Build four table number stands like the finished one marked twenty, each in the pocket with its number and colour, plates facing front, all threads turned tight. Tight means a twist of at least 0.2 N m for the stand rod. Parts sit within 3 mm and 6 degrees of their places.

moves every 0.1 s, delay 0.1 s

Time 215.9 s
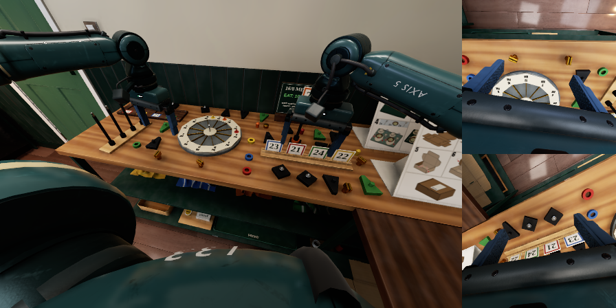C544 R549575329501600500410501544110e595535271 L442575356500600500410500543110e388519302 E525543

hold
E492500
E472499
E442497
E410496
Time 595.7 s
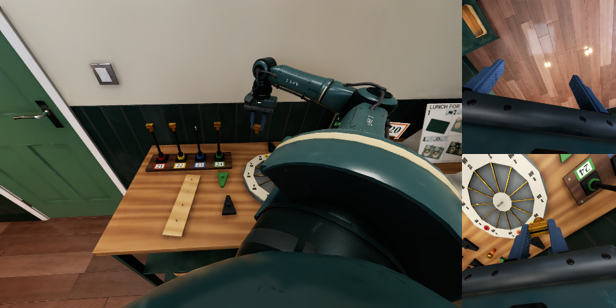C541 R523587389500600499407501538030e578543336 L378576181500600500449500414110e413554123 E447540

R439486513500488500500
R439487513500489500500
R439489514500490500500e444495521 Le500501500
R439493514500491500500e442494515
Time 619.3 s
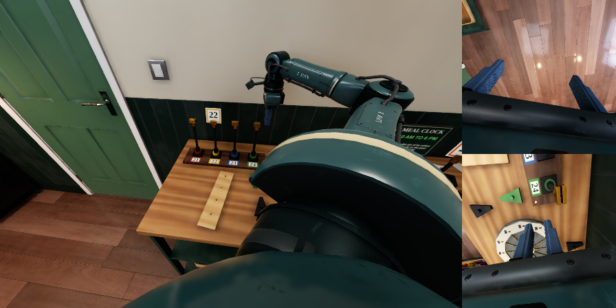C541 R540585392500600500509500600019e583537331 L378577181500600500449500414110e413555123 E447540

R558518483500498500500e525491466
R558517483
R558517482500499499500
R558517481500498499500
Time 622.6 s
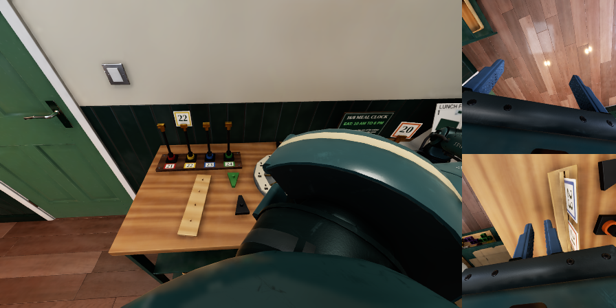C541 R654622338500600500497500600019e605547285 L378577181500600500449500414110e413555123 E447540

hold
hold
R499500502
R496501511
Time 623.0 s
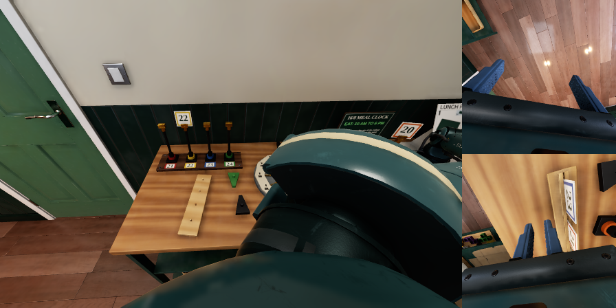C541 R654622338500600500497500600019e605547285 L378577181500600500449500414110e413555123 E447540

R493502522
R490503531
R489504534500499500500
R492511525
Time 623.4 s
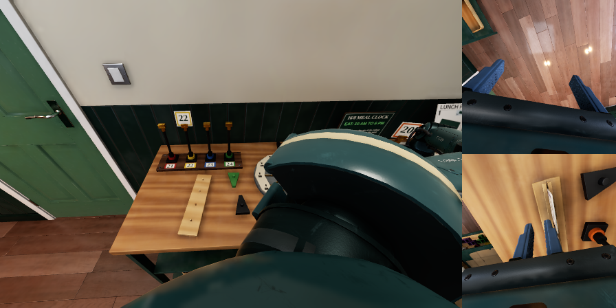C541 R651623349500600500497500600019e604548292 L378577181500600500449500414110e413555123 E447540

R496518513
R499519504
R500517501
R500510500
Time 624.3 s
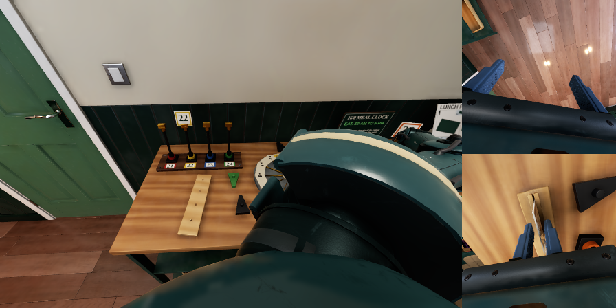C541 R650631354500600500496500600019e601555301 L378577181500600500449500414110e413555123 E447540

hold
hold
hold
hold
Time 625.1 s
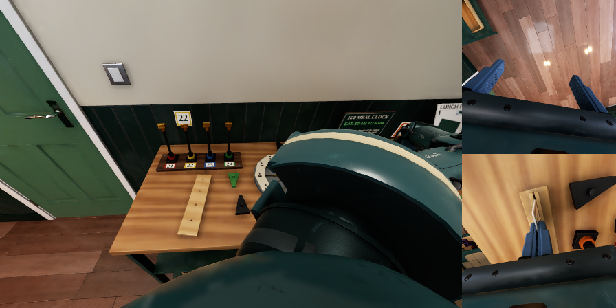C541 R649624354500600500496500600001e602551299 L378577181500600500449500414110e413555123 E447540

R456469512e505473482
R446478514e502478486
R442482516e500481493
R443482515e498482499
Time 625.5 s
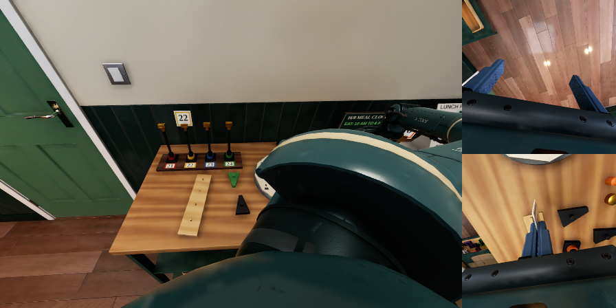C541 R628612360500600500496500600001e604538292 L378576181500600500449500414110e413555123 E447540

R442482515e497484505
R442482515e496487510
R442482516e496492512
R442482516
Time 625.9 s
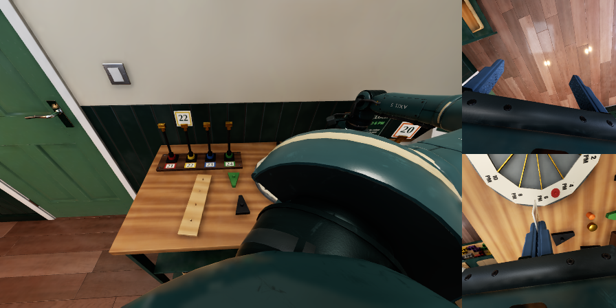C541 R603604367500600500496500600001e603531293 L378576181499600500449500414110e413555123 E447540

R443482515
R443483515
R442482515e490500526
R442482515e489504528
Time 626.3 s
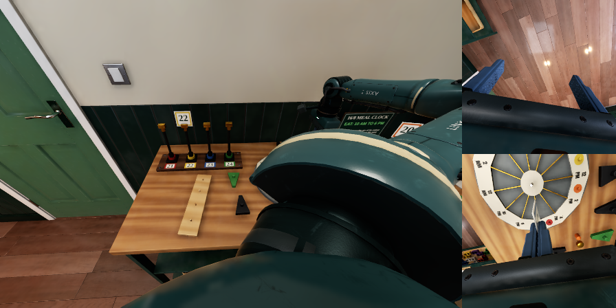C541 R578596374500600500496500600001e600528302 L378577181500600500449500414110e413555123 E447540

R443482515e486504531
R443482515e483507534
R443483515e479511537
R443482515e475515539
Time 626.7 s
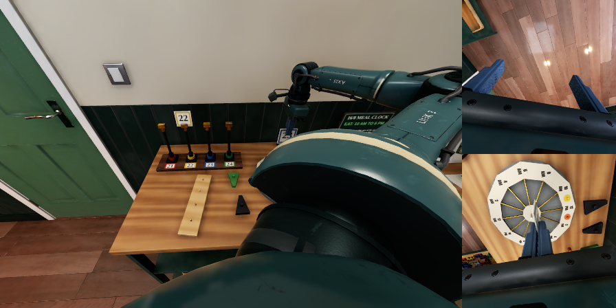C541 R553588381500600501496499600001e594530315 L378577181500600500449500414110e413555123 E447540

R443482515499500500500
R444482515
R443483515
R443483515
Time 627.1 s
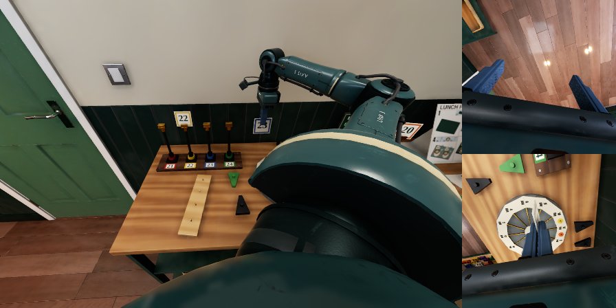C541 R527580388501600500497500600001e581538333 L378577181500600500449500414110e413555123 E447540

R443484515
R442485515
R441491515e440508523
R440496515500499501500e443496517
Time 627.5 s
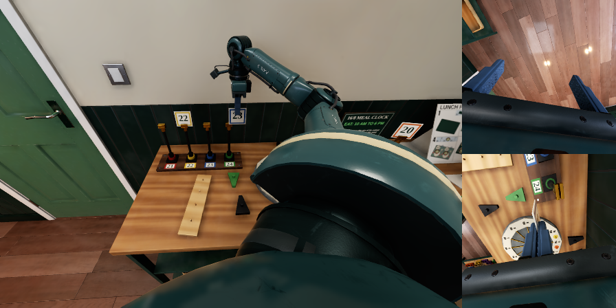C541 R502574395500600500497500600001e557547348 L378577181500600500449500414110e413555123 E447540

R441499515e445488512
R445500515
R458503512501500500500
R472505508
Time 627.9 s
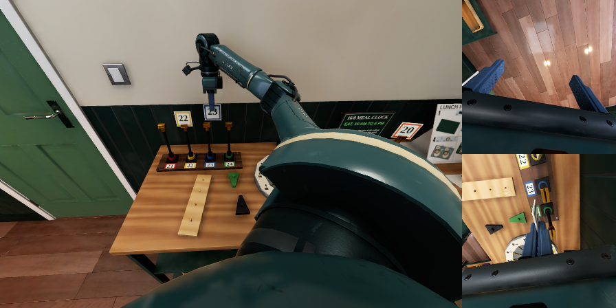C541 R478573402500600499496501600001e532544354 L378577181500600500449500414110e413555123 E447540

R487503504
hold
hold
R499506505
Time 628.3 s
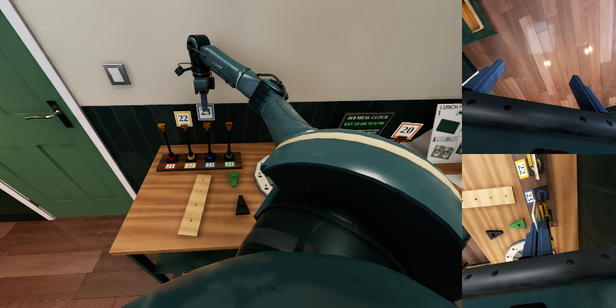C541 R473574403500600500496500600001e524543354 L378577181500600500449500414110e413555123 E447540

R497512510500501500500
R497513508
R499511503
R500511500
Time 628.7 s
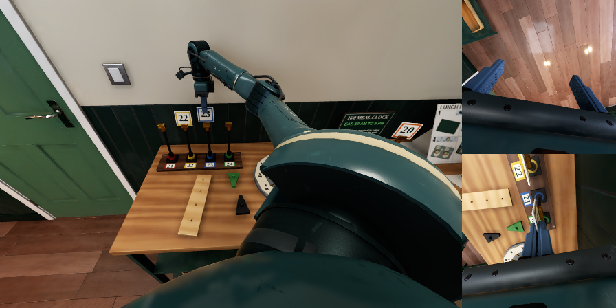C541 R472578406500600500497500600001e522543354 L378577181500600500449500414110e413555123 E447540

R500511500
R500507500
hold
hold
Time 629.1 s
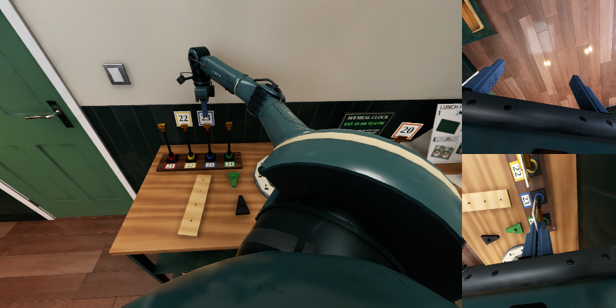C541 R472582406500600500497500600001e522545354 L378577181500600500449500414110e413555123 E447540

hold
R500500502
hold
hold
hold
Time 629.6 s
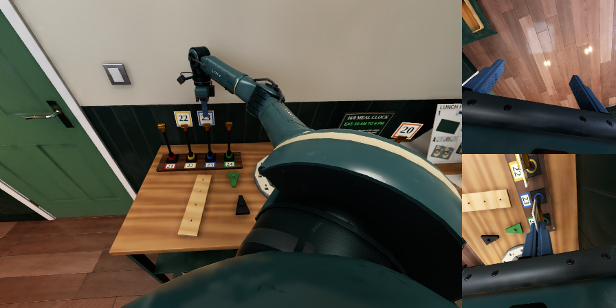C541 R472582407500600500497500600001e522545354 L378577181500600500449500414110e413555123 E447540

R500500500500500500518
hold
hold
hold
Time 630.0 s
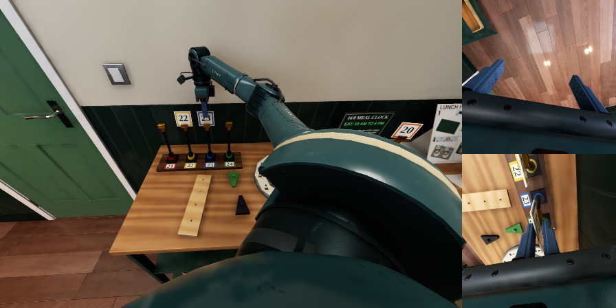C541 R472582407500600500497500600018e522545354 L378577181500600500449500414110e413555123 E447540

hold
hold
hold
R500499500
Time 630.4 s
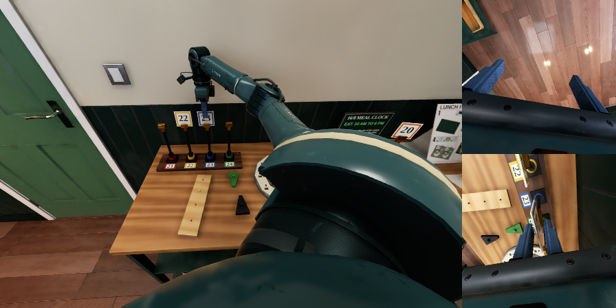C541 R472582407500600500497500600019e522545354 L378577181500600500449500414110e413555123 E447540

R501491500
R501478499
R512473496
R532477491500499500500
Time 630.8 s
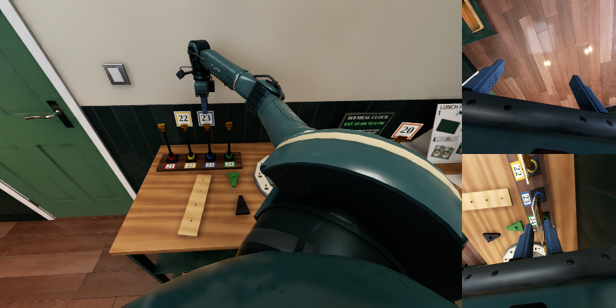C541 R472576406500600500497500600019e521543354 L378577181500600500449500414110e413555123 E447540

R549486488e553500499
R555498486500499500500e561503495
R556505485e560504490
R557508485500499500500
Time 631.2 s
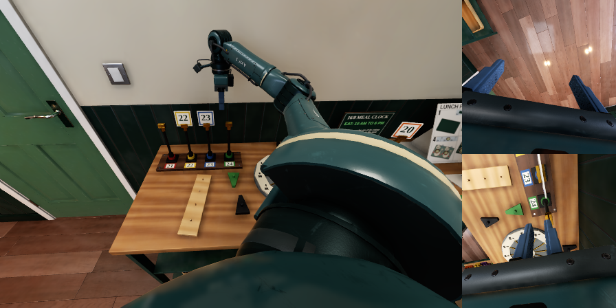C541 R493571401500600501496499600019e541543353 L378576181500600500449500414110e413555123 E447540

R557509484500498500500
R556509484
R556509485499499500500
R556509485499499500500
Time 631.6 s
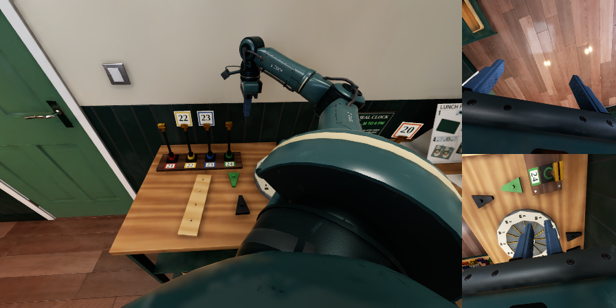C541 R518575393500600501494499600019e566543344 L378577181500600500449500414110e413555123 E447540

R555508485
R555508485500498500500
R556508485
R556509485500499499500e529494464
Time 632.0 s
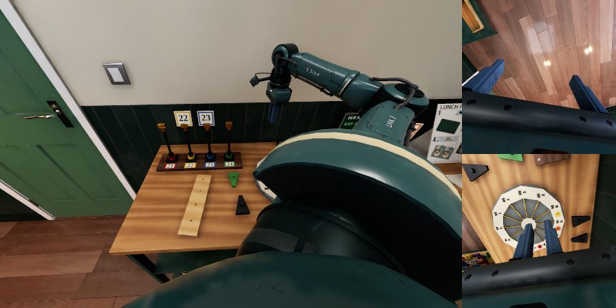C541 R542579386499600501491499600019e585539329 L378577181500600500449500414110e413555123 E447540

R556509485500499499500
R555509485500498500500
R555508485
R556508485e515499468
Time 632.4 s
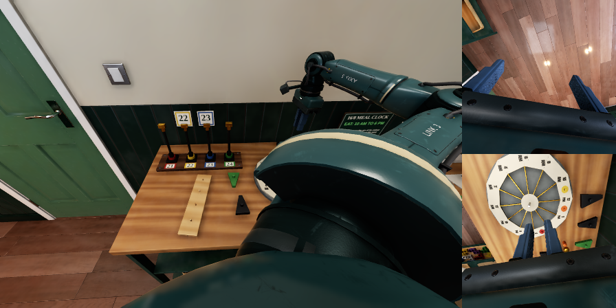C541 R567583379500600501489499599019e596536312 L378577181500600500449500414110e413555123 E447540

R555508486499499499500e512504472
R553508486500498499500
R545507488
R533505491500499500500
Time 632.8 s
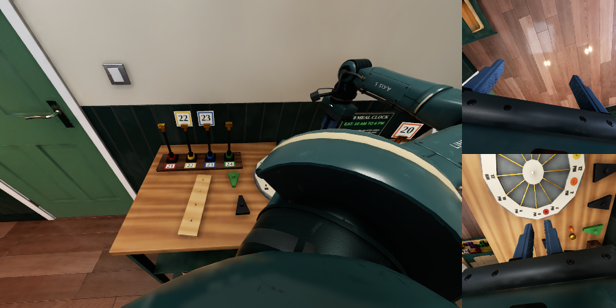C541 R590586373500600501487500599019e602537299 L378577181500600500449500414110e413555123 E447540

R519503495
R507501498
hold
R500500500
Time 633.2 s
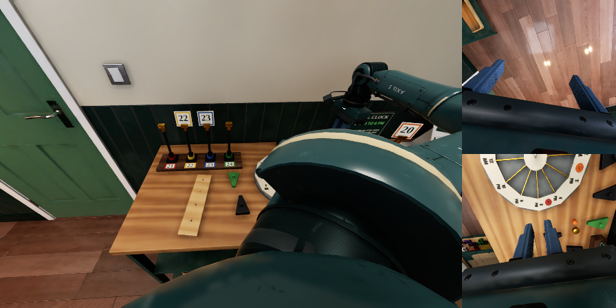C541 R597587371500600500486500599019e603536296 L378577181500600500449500414110e413555123 E447540

hold
B497498499
B490491494
B481483488
B474477484
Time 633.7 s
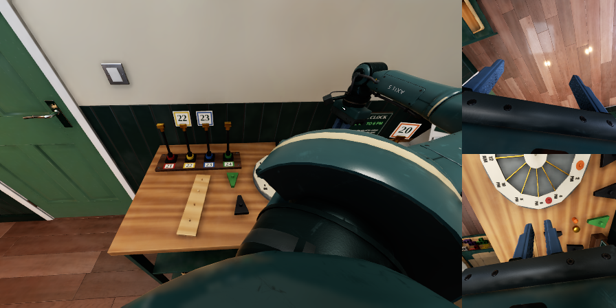C541 R598587371500600500487500599019e604536296 L378577181500600500449500414110e414555123 E447540

B471474482
B473476483
B479482487
B489491493
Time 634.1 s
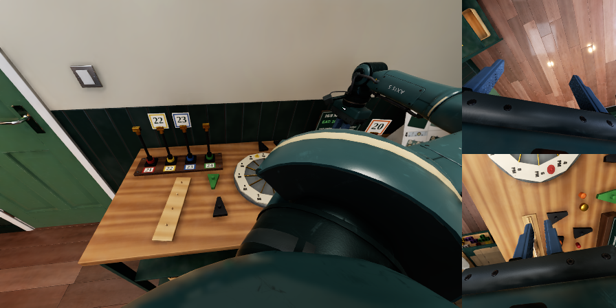C541 R597587371500600500487500599019e603536295 L378577181499600500449500414110e413555123 E447540

B495495497
B492492494
B484483489
B476476485
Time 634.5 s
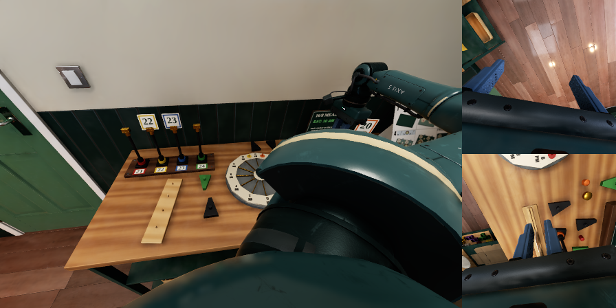C541 R598587371500600500486500599019e604536296 L378577181500600500449500414110e415555123 E447540

B473473483
B474475483
B480480487
B488488492
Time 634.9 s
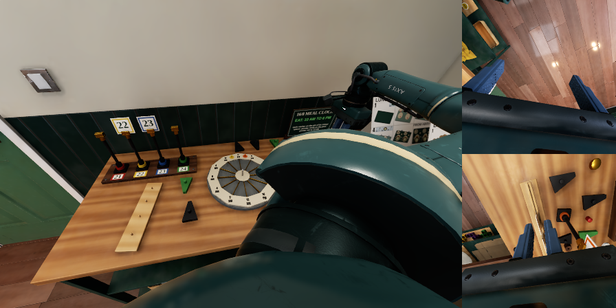C541 R597587371500600500487500599019e603536295 L378577181499600500449500414110e413555123 E447540

hold
hold
hold
hold
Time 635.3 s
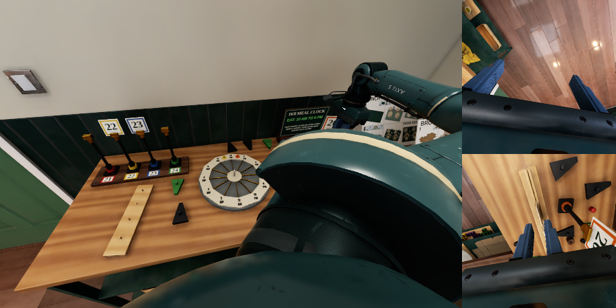C541 R598587371500600500487500599019e603536296 L378577181499600500449500414110e413555123 E447540

hold
hold
hold
R513501496
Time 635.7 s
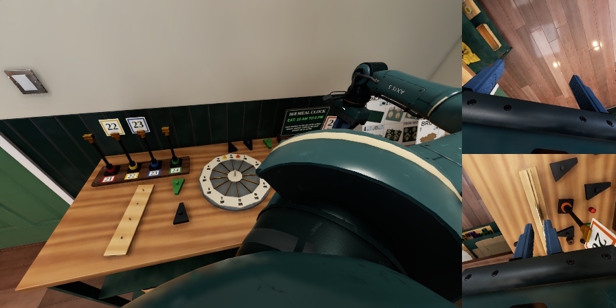C541 R597587371500600500487500599019e603536296 L378577181500600500449500414110e413555123 E447540

R528504493
R541506489500499500500
R548510487
R547521487500499500500e502511491
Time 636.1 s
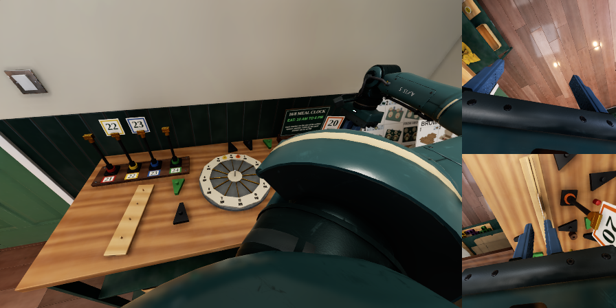C541 R608589368500600500486500599019e604536293 L378577181500600500449500414110e413555123 E447540

R543532488e502517495
R536540491e501518499
R532544492500499499500e499519502
R528545493
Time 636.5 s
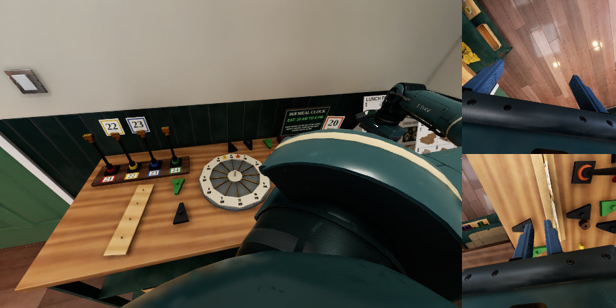C541 R627602362499600500485500599019e604542291 L378577181499600500449500414110e413555123 E447540

R526542493
R520532495
R513521496
R506510498
